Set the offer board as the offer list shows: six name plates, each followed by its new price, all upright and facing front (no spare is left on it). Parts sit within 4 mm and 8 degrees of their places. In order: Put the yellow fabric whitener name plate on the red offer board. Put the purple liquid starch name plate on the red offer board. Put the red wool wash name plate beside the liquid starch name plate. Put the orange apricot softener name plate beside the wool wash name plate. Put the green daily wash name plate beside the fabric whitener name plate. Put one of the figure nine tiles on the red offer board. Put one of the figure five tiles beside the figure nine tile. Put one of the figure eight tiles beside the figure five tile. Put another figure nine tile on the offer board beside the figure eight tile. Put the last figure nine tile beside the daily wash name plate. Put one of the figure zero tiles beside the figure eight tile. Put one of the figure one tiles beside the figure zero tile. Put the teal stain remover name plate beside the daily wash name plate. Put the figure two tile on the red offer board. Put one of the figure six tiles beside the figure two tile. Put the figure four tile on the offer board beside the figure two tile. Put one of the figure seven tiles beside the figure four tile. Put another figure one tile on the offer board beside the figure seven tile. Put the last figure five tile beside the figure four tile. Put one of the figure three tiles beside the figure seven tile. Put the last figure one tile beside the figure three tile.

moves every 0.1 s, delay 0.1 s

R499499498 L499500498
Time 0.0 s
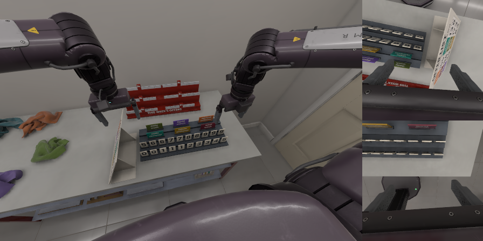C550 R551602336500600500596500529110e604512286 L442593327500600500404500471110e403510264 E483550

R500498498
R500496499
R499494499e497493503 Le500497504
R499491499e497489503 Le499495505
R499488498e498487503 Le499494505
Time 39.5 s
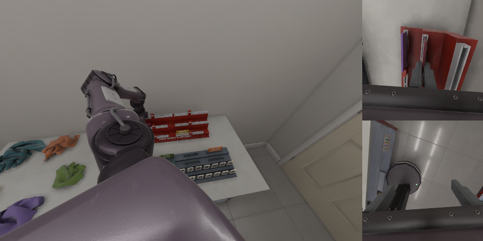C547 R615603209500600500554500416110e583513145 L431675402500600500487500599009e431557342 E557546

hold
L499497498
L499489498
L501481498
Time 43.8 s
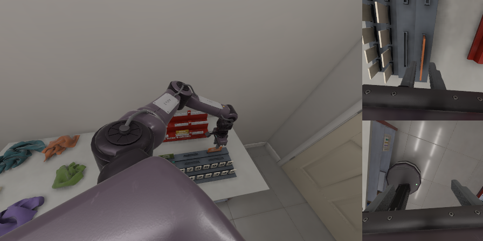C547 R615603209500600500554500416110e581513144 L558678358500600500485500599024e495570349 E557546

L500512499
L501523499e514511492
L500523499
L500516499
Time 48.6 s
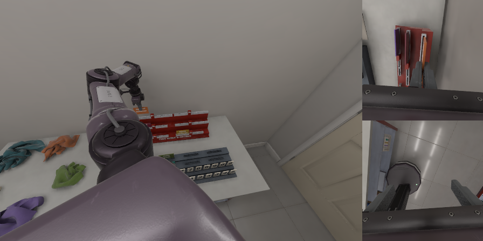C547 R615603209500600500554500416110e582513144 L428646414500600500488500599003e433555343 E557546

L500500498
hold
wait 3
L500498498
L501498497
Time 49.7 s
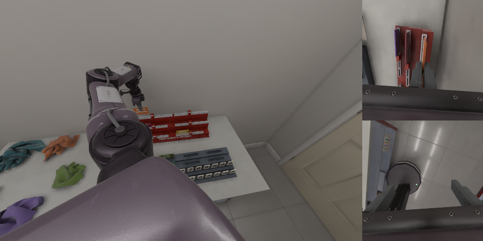C547 R615603209500600500554500416110e582513144 L428646414500600500487500599003e433555343 E557546

L502508498
L501511498
L501511499
L500510498
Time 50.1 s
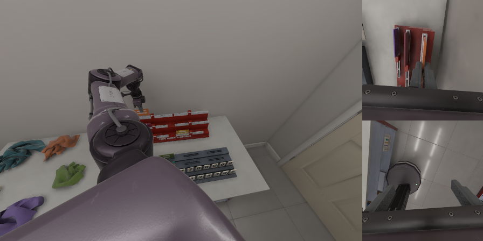C547 R615603209500600500554500416110e582513144 L429650413500600500487500599003e434556343 E557546

L499509498
L499509498
L500509499
L500508498
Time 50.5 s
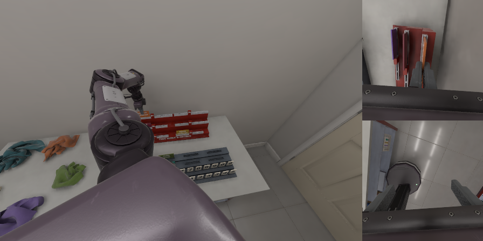C547 R615603209500600500554500416110e582513144 L429655414500600500487500599003e435557344 E557546

L500506498
L500502498
hold
hold
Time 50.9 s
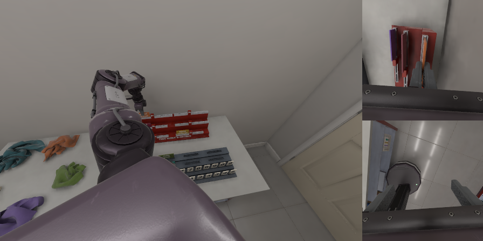C547 R615603209500600500554500416110e582513144 L429658413500600500487500599003e436557344 E557546

L499499498500500500521
hold
L500499498
hold
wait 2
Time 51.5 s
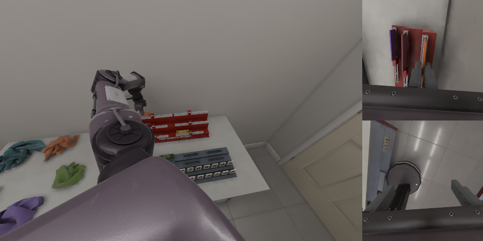C547 R615603209500600500554500416110e582513144 L429658413500600500487500599012e436557345 E557546

hold
hold
L500494499
L500486499
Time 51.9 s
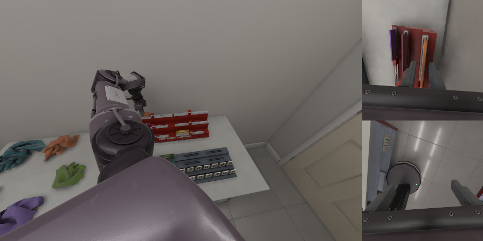C547 R615603209500600500554500416110e582513144 L429658413500600500488500599024e436557345 E557546

L502478495
L506473488
L513479477
L522494464e469497476
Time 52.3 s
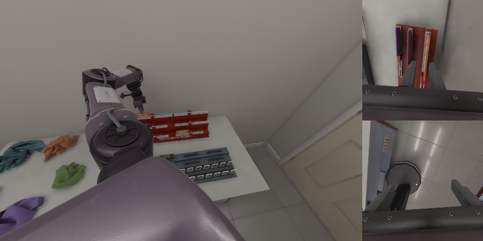C547 R615603209500600500554500416110e582513144 L431649410500600500487500599024e431555341 E557546

L528507458e473502475
L529514457500499500500
L528518458
L528519458
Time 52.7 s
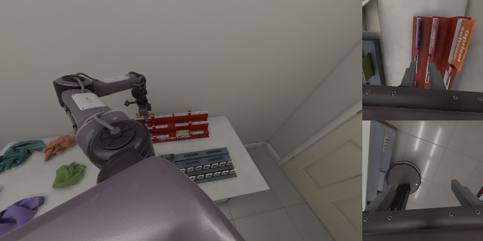C547 R615603209500600500554500416110e583513145 L443653393499600501487499599024e418555331 E557546

L527518458e492503491
L527518458e494503493
L527518458500499499500e498503497
L527518458e499502499
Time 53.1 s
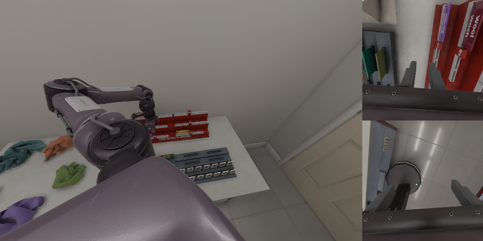C547 R615603209500600500554500416110e583513145 L455661375499600500486500599024e414555326 E557546

L527518459e503502503
L527518458e506502507
L526517461e510499512
L522515466e513495517
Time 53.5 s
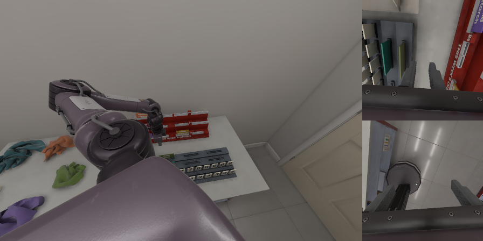C547 R615603209500600500554500416110e583513145 L467670357500600500486500599024e414556327 E557546

L517513472e516494518
L512512479e516497516
L508511488500499499500e515498514
L504508494
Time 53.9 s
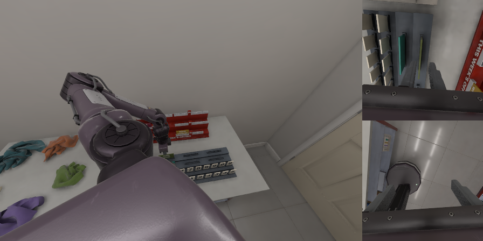C547 R615603209500600500554500416110e582513145 L474676346500600500485500599024e421554334 E557546

L500505497
hold
hold
hold
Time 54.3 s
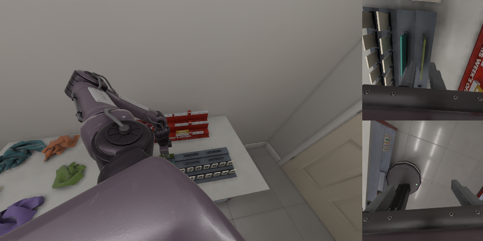C547 R615603209500600500554500416110e582513145 L475678345500600500485500599024e423554336 E557546

hold
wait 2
L499500500
hold
hold
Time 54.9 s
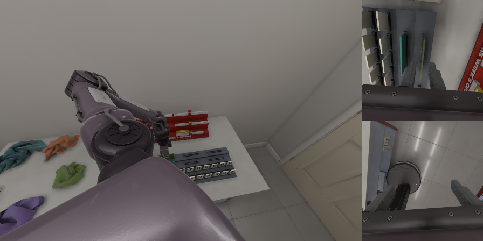C547 R615603209500600500554500416110e582513145 L475678346500600500485500599024e423554336 E557546

hold
L501512499
L502523499
L502522499
L501516499
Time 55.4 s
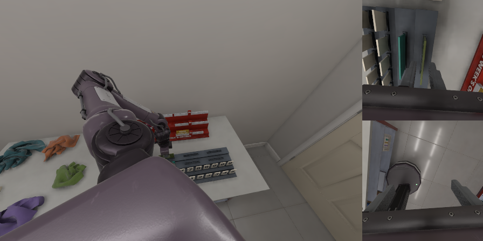C547 R615603209500600500554500416110e583513145 L475684346500600500485500599024e428556340 E557546

L499509499
hold
hold
hold
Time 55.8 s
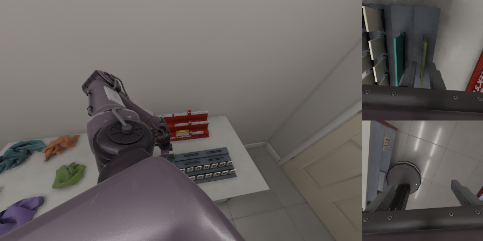C547 R615603209500600500554500416110e582513144 L475689345500600500485500599024e431557342 E557546

L501499500500500500476
L501499500
hold
hold
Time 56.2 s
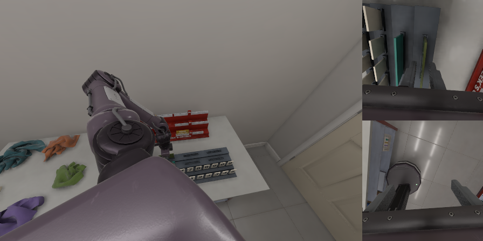C547 R615603209500600500554500416110e582513145 L475688346500600500485500599024e432557342 E557546

hold
hold
L499498499
L499491499
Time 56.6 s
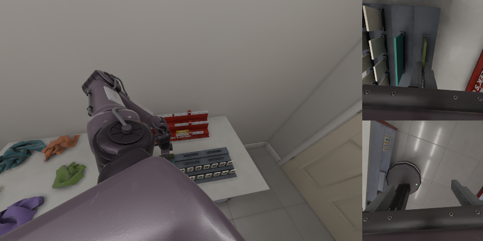C547 R615603209500600500554500416110e582513145 L475688345500600500485500599003e432557342 E557546

L500483501
L502476506
L506472514e492493494
L511476527500501500500
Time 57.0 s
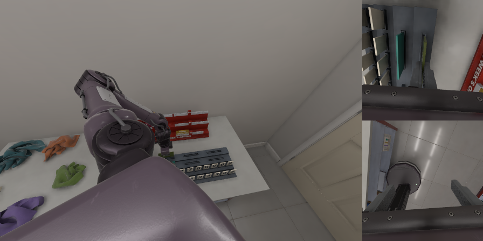C547 R615603209500600500554500416110e582513145 L476682347500600500485500599003e427555339 E557546

L515482539
L517485545
L517485545
L517485544
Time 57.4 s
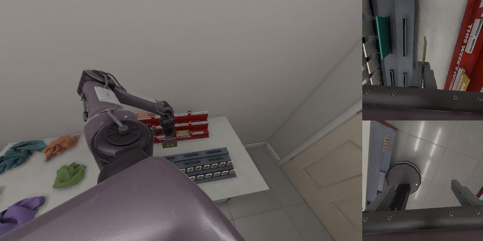C547 R615604209500600500554500416110e583513145 L482674363500600500486500599003e430556341 E557546

L516484543500501500500
L516484543
L517484544e528508513
L517484544
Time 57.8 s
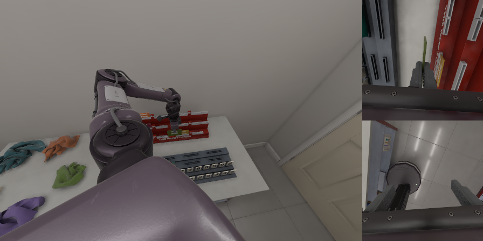C547 R615604209500600500554500416110e582514144 L490667383501600499486501599003e439557346 E557546

L516485543501501501500
L515487539
L513491533
L509499524
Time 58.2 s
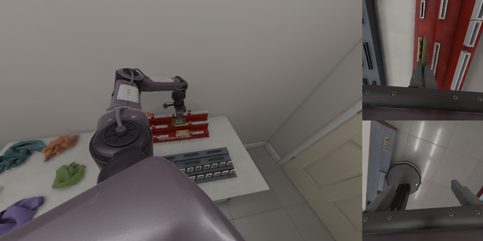C547 R615603209500600500554500416110e582513144 L497660402500600499487501599003e453559351 E557546

L506505515
L502507507
L500506501
L499503499
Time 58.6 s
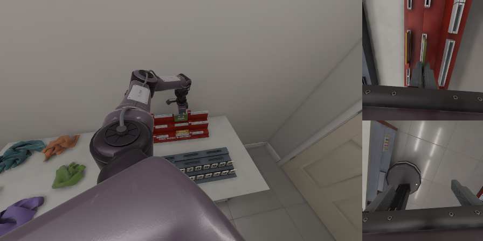C547 R615603209500600500554500416110e582513144 L500662410500600500487500599003e463562353 E557546

hold
hold
hold
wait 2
L500498497
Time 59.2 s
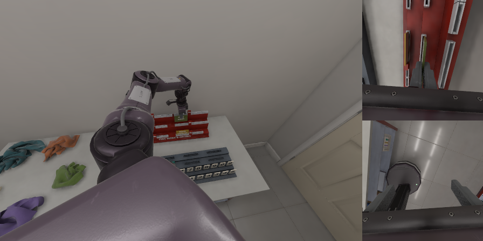C547 R615603209500600500554500416110e582513144 L500663410500600500487500599003e464562353 E557546

hold
hold
hold
L501503498
L503508498
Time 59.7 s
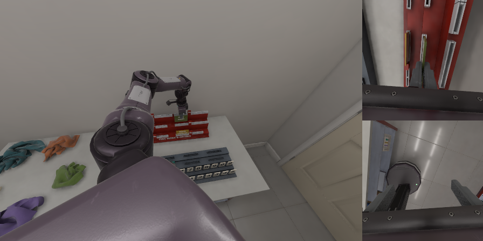C547 R615603209500600500554500416110e582513144 L500663410500600500487500599003e463562353 E557546

L503511499
L501512499
L499511498
L498509498
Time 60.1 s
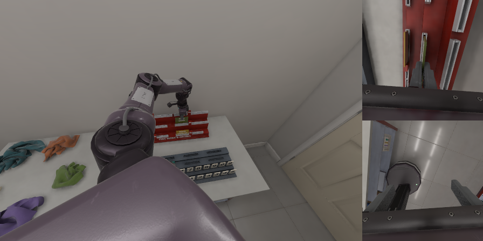C547 R615603209500600500554500416110e582513144 L501668410500600500487500599003e467565353 E557546

L499508499
L500509498
L500508498
L500506498
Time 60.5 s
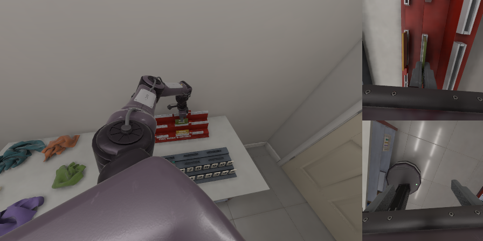C547 R615603209500600500554500416110e582513144 L501673410500600500487500599003e469567353 E557546

hold
hold
hold
L499499498500500500521
hold
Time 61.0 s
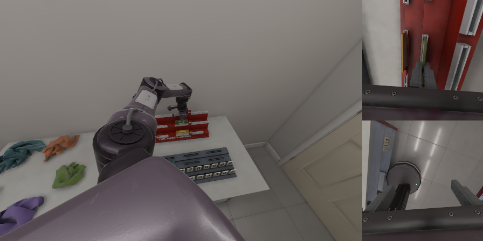C547 R615603209500600500554500416110e582513144 L501675410500600500487500599003e469568353 E557546

hold
hold
hold
hold
L500494499
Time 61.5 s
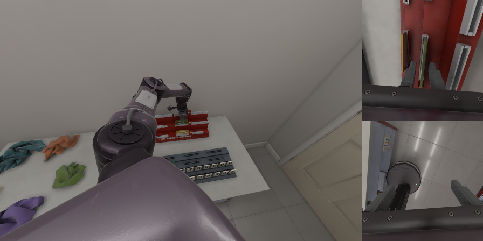C547 R615603209500600500554500416110e582513144 L501675410500600500487500599024e469568353 E557546

L500486499
L502478496500503500500
L505472491500508500500
L513476482500519500500e490483500
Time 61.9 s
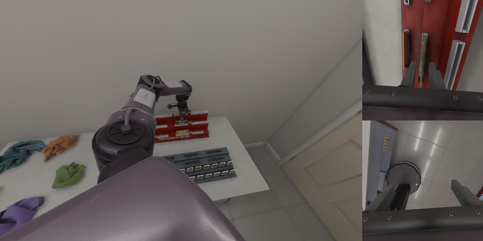C547 R615603209500600500554500416110e582513144 L502669410500600500489500599024e467565353 E557546

L523489470500532500500
L530500464500540500500
L531506463500542500500
L531509463500543500500
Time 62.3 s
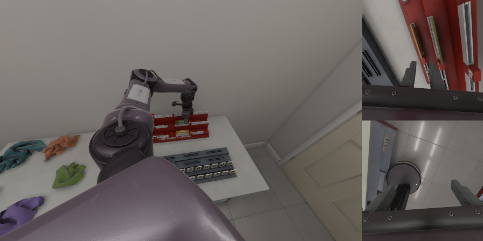C547 R615603209500600500554500416110e582513144 L511664399500600500533500594024e463560353 E557546

L531509462500542500500
L531509462500542500500e521498502
L530509463500542500500e523499501
L530509463500542500500e524502500
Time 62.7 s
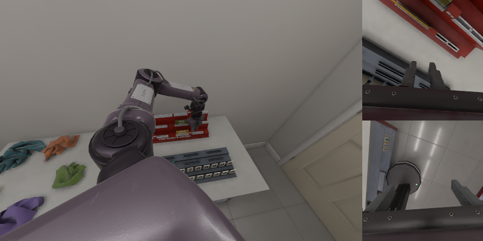C547 R615603209500600500554500416110e582513144 L525669382500600500584500554024e468560354 E557546

L530510463500542500500e527502499
L531509463500543500500
L530509463499542500500
L530509463499542500500
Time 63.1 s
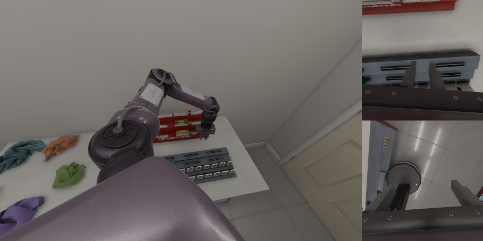C547 R615603209500600500554500416110e582513144 L539673366499600500600501491024e479561354 E557546

L530509463500542500500
L531509463500542499500e539501490
L530509463500542499500
L528508466500540500500
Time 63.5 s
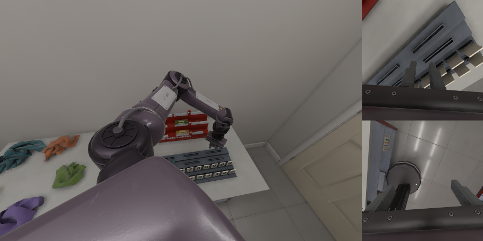C547 R615603209500600500554500416110e581513144 L551677352499600500579500438024e494561350 E557546

L525508470500536500500
L520508476500528499500
L513508482500520499500e519509489
L508508489500513500500e510513492
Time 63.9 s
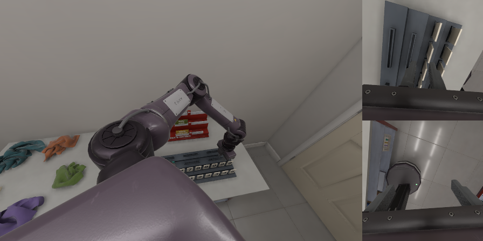C547 R615603209500600500554500416110e581513144 L564682337500600500527500404024e508562345 E557546

L503507495500506500500e507509494
L500505499e504505496
Le502503498
hold
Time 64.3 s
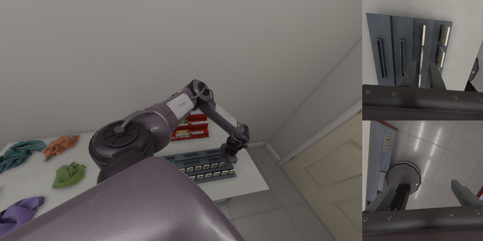C547 R615603209500600500554500416110e581513144 L566685334499600500515500401024e511566342 E557546

hold
hold
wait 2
L497500502
hold
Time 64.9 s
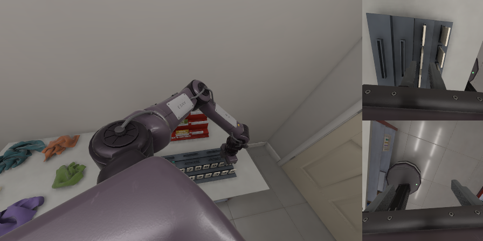C547 R615603209500600500554500416110e581513144 L567685334500600500515500401024e511566342 E557546

hold
hold
L500512500
L500523500
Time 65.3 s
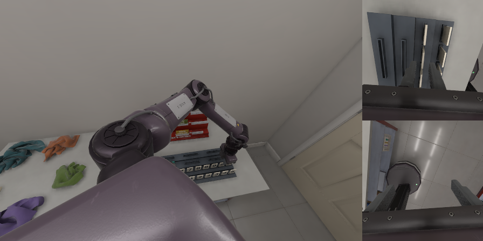C547 R615603209500600500554500416110e581513144 L566686334500600500515500401024e510566342 E557546

L499523499
L499516500
L499509500
hold
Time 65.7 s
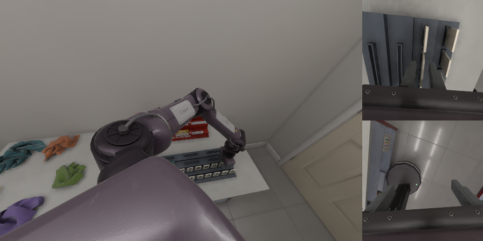C547 R615603209500600500554500416110e581513144 L566695334499600500515500401024e513572339 E557546

hold
hold
L498499500500500500476
hold
hold
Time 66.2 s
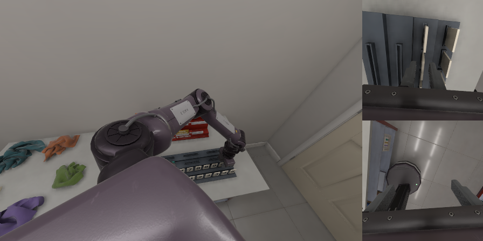C547 R615603209500600500554500416110e581513144 L567695334500600500515500401024e513573339 E557546

L499499500
hold
hold
L499498500
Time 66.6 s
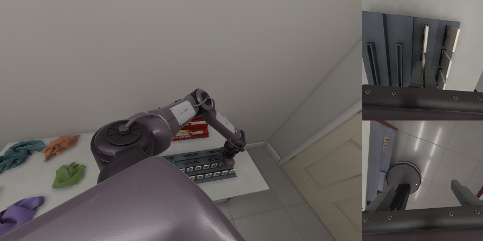C547 R615603209500600500554500416110e581513144 L566695334499600500515500401003e513573339 E557546

L499491500
L498482500
L497471500
L495463502
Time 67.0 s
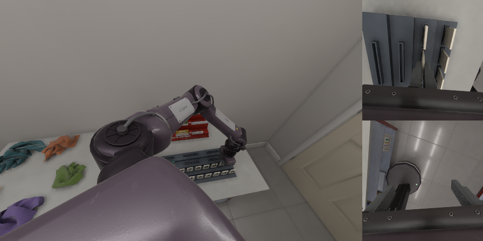C547 R615603209500600500554500416110e581513144 L566690334500600500515500401003e512570340 E557546

L486462507
L474467514
L463481521e467483516
L456495525499501500500e463492514
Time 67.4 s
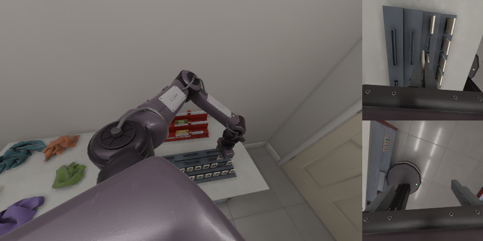C547 R614603209500600500554500416110e581513144 L559675339500600501515501401003e502560348 E557546

L454501526e453507513
L453502527e452509510
L453501528
L454500527
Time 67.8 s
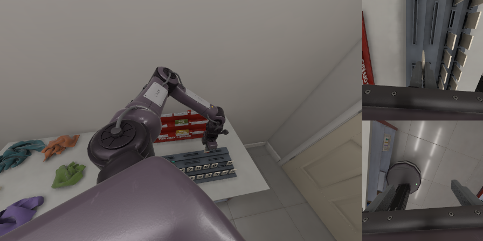C547 R615603209500600500554500416110e581513144 L541674349500600500514500401003e482559353 E557546

L454501526e461501500
L454501526e460502497
L454501526
L454501527501501500500
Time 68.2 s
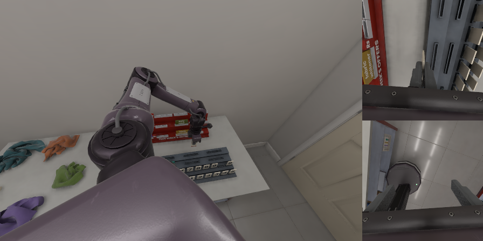C547 R615603209500600500554500416110e582514144 L518675363500600500514500401003e463559354 E557546

L454502526
L454501526
L454501526
L454501526
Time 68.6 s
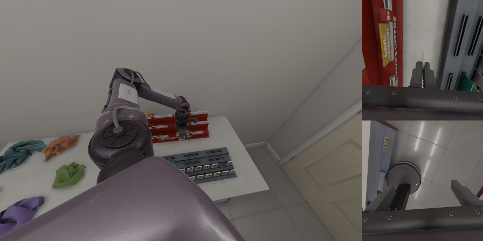C547 R615603209500600500554500416110e582513144 L498676376500600500513500401003e449558350 E557546

L454500526
L455500526
L460501523500501500500
L465502519
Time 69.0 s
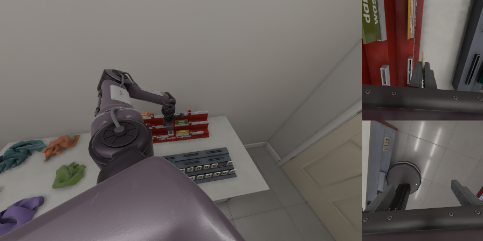C547 R615603209500600500554500416110e582513144 L481677386500600500513500401003e440558347 E557546

L474504514
L483506509
L492506504
L497506501
